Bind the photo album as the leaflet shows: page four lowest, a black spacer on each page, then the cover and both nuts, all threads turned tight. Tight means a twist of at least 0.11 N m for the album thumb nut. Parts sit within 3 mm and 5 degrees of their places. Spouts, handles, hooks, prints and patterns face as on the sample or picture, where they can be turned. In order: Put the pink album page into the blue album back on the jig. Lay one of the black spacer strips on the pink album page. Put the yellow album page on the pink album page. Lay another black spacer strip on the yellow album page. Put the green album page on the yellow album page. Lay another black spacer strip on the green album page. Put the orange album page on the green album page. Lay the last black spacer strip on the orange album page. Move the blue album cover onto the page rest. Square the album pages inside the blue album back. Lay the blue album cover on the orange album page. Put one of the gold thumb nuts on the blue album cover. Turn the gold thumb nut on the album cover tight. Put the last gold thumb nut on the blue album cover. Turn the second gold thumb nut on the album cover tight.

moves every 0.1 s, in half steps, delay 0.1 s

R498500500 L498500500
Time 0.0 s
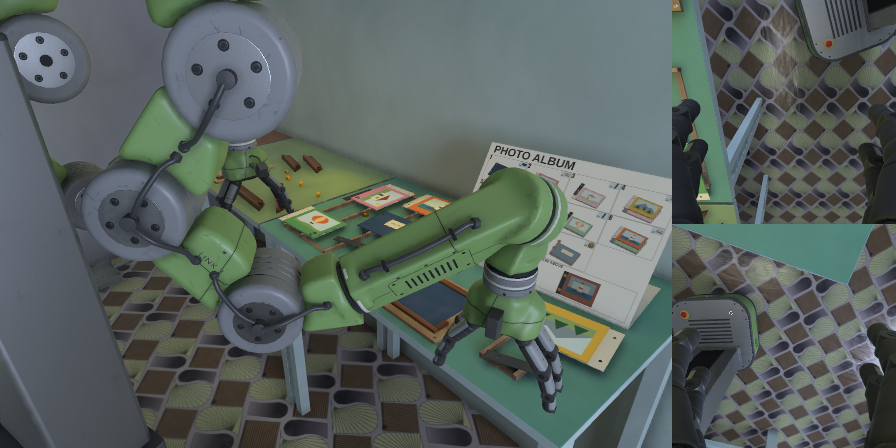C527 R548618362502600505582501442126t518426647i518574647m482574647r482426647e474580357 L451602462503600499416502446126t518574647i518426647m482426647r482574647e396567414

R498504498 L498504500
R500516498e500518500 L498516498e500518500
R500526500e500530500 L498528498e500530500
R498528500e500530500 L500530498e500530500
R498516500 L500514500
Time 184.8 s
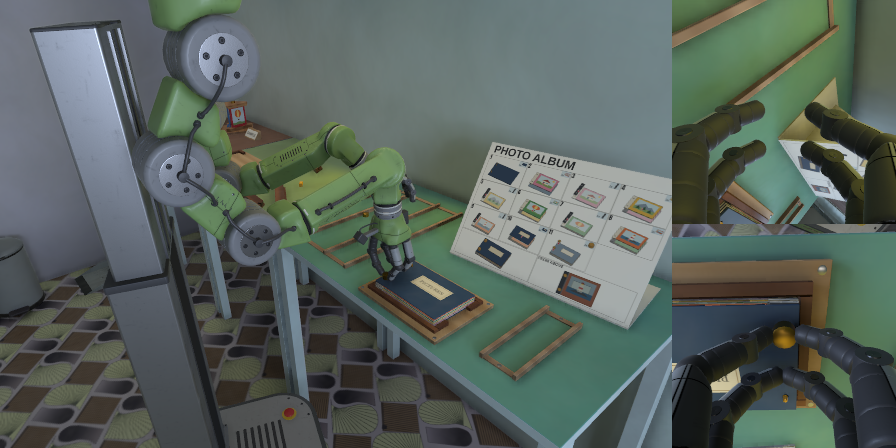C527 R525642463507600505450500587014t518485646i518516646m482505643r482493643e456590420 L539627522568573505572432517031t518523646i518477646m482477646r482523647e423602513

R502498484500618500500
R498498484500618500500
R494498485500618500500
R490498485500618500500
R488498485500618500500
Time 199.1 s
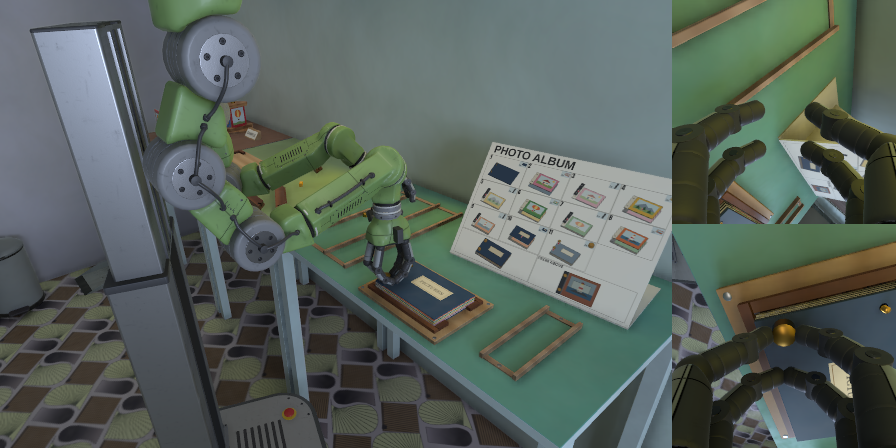C527 R523642457503600492595500531014t518485646i518516646m482505642r482493643e457594421 L539627522568573505572432517031t518523646i518477646m482477646r482523647e423603513

R494498499500532500500t500502500i500497500m500499500r500501500
Rt500499500i500501500m500501500r500499500
Rt500499500i500501500m500502500r500498500
R498498498t500498499i500502499m500502500r500498500
Rt500498499i500502499m500503500r500497500
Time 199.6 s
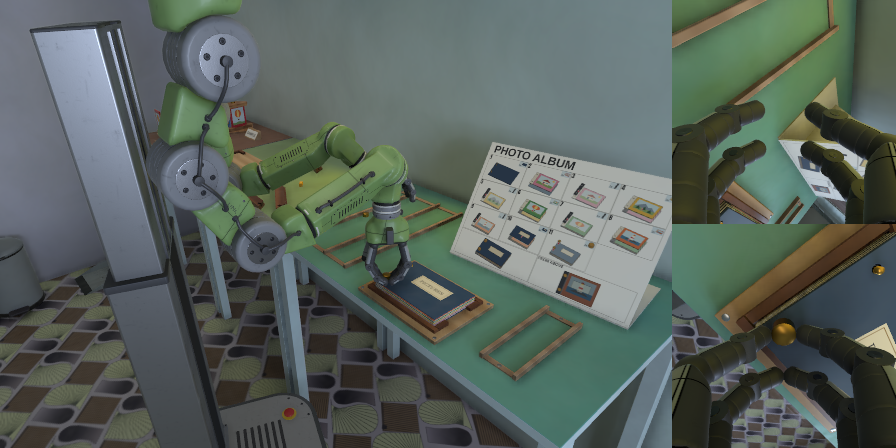C527 R522642457500600491600500503018t518483647i518517647m482507643r482492643e458594421 L539627522568573505572432517031t518523646i518477646m482477646r482523647e423603513

Rt500497499i500503499m500503500r500497500
Rt500498500i500503500m500505501r500496501
Ri500501500m500507502r500494502
Ri500500501m500508503r500493503
R500498500500494500500m500507503r500494503
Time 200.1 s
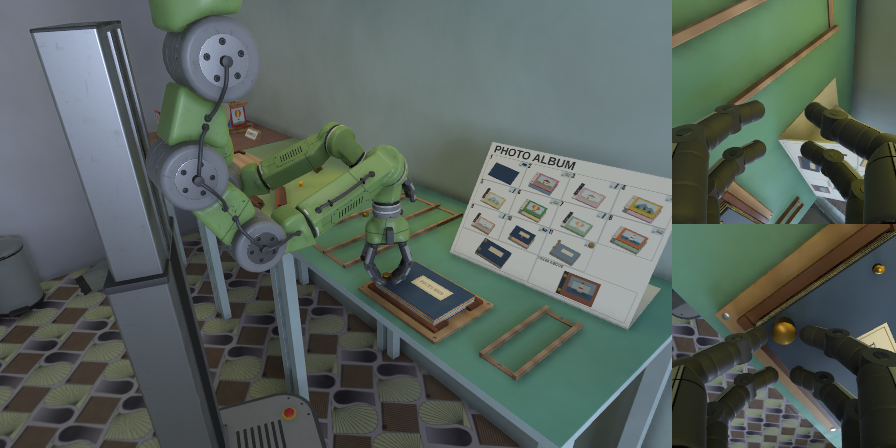C527 R522642457500600491600500503024t518480646i518520646m482513644r482486644e458594421 L539627522568573505572432517031t518523646i518477646m482477646r482523647e423603513

R502498500500474500500m500505502r500495502
R506498501500446500500t500499500m500503501
R508498503500416500500
R511498507500396500500
R511498509500386500500m500501500
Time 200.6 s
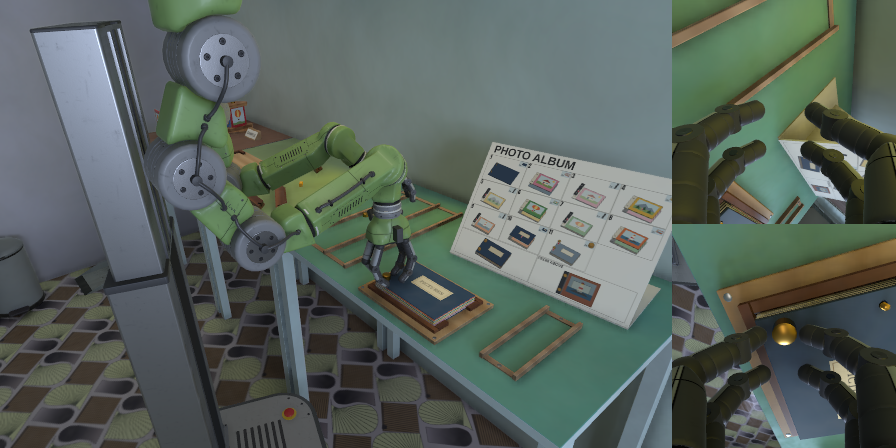C527 R523642457504600492589500546025t518480646i518520647m482519646r482480646e458593421 L539627522568573505572432517031t518523646i518477646m482477646r482523647e423603513

R509500511500384500500
R507500513500384500500
R505498514500384500500
R499498514500384500500
R495500515500384500500e496484496 Le498500500
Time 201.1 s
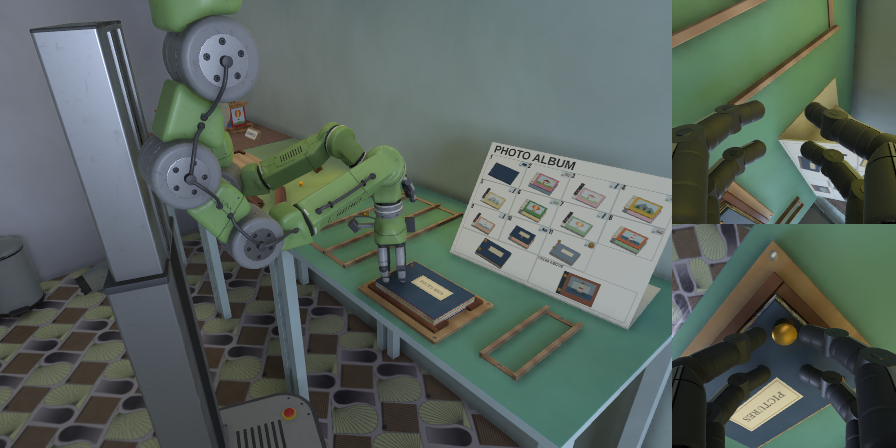C527 R526642461508600499505500600025t518479646i518520647m482520646r482480647e457592421 L539627522568573505572432517031t518523646i518477646m482477646r482523647e423603513

R493500515502384500500
R491498513502386500500
R487498511500386500500
R487498509500384498500
R483500508500384500500
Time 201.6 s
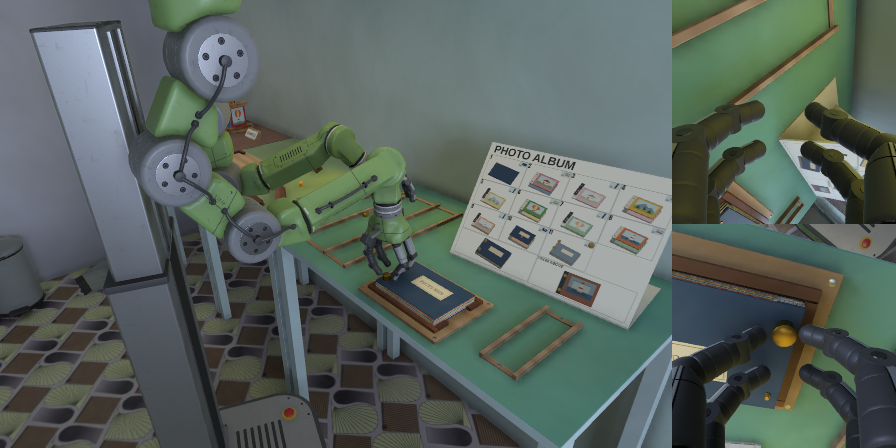C527 R524642465504600507417500556025t518479646i518520647m482520646r482480647e456589420 L539627522568573505572432517031t518523646i518477646m482477646r482523647e423603513

R482498504500384500500
R482498500500384500500
R481500496500384500500
R483500494500384500500
R485498492500384500500
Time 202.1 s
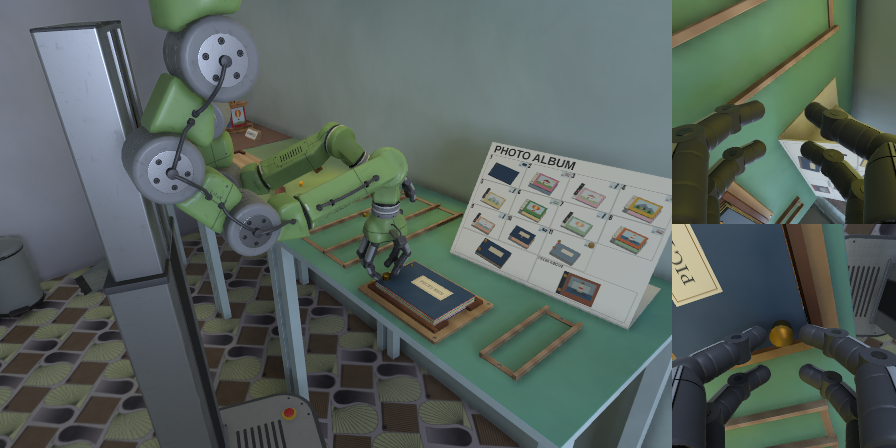C527 R520642465496600507410500457025t518479646i518520647m482520646r482480647e456585420 L539627522568573505572432517031t518523646i518477646m482477646r482523647e423603513

R487500489500384500500
R491502487500384500500
R492502485500384500500e502474502 Le500500498
R496498484500390500500t500503500i500496500m500496500r500504500
R497498486500412500500t500504500i500495500m500495500r500505500
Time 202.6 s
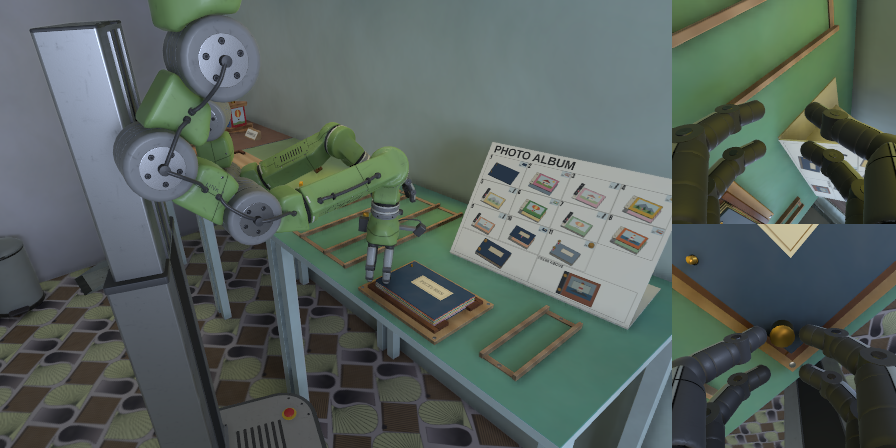C527 R517642462491600500491500400025t518479646i518520647m482520646r482480647e457580421 L539627522568573505572433517031t518523646i518477646m482477646r482523647e423603513

R499498490500438500500t500504500i500495500
R499500494500468500500t500504500i500495500m500495500r500504500
Rt500503499i500495498m500496498r500504498
Rt500507497i500489495m500491496r500510496
Rt500511495i500484492m500486493r500514493
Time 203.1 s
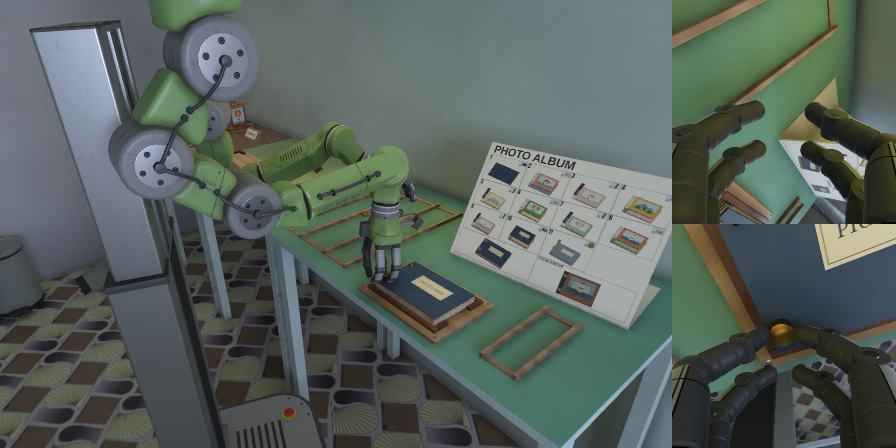C527 R517642460492600497528500404016t518483647i518515647m482513646r482487646e457577421 L539627522568573505572432517031t518523646i518477646m482477646r482523647e423603513

R498498500500506500500t500514493i500480490m500484492r500517492
R498498504502526500500t500520491i500473486m500481490r500519490
R497498506502552498500
R499498510500580498500t501521490i500472485m500481490r500518490
R501498514500600500500
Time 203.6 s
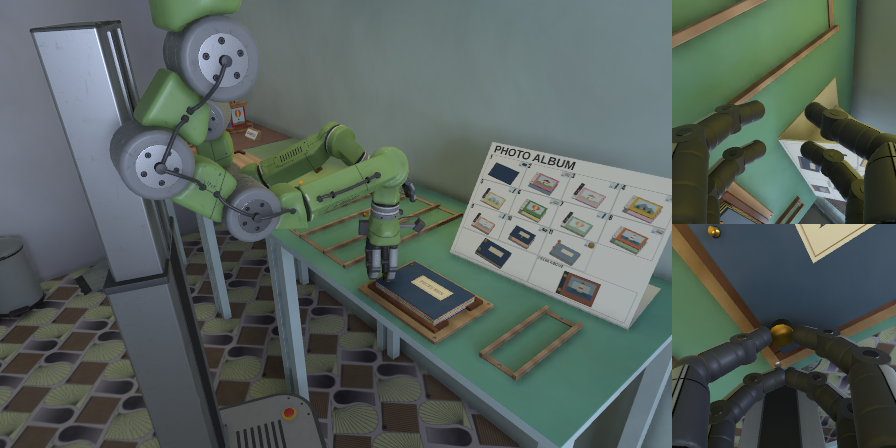C527 R517642461492600500503500400013t518484646i518514646m482506642r482495642e457579421 L539627522568573505572432517031t518523646i518477646m482477646r482523647e423603513

R506496515500608500500
R507496513500610500500
R509498511500610500500
R511498507500612500500
R515498505500610498500
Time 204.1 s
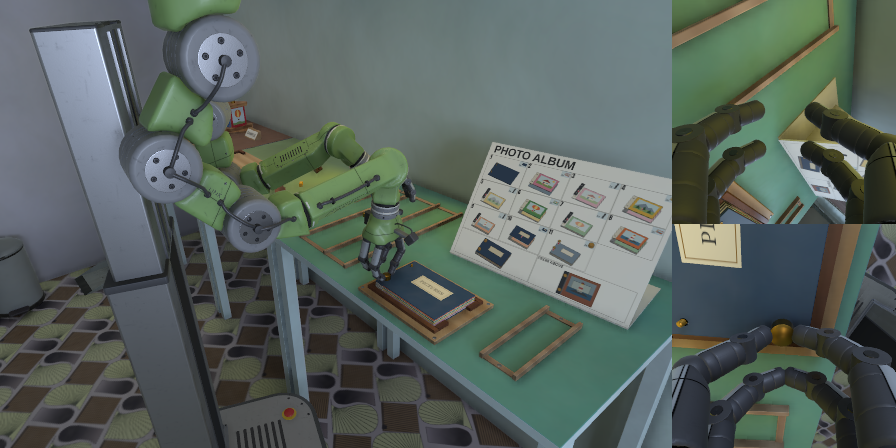C527 R519642465494600507420500441013t519484646i518514646m482505642r482495642e457584420 L539627522568573505572432517031t518523646i518477646m482477646r482523647e423603513

R514498503500610498500
R516498500500612500500
R516498496500610500500
R513498493500610500500e498508498
R511498491500610500500e498504498
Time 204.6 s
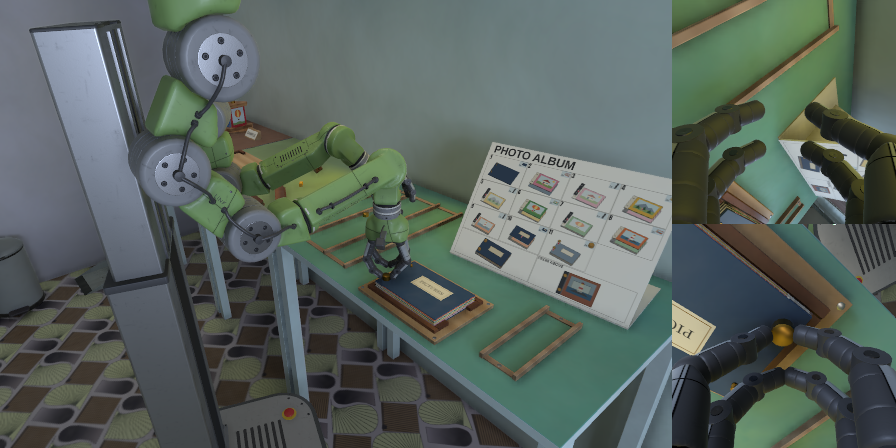C527 R523642465503600508406500534013t519485645i518514646m482505642r482495642e456588420 L539627522568573505572432517031t518523646i518477646m482477646r482523647e423603513

R511498489500610500500
R508498485498610500500
R505496485498610500500
R502498484500612500500
R498498484500612500500
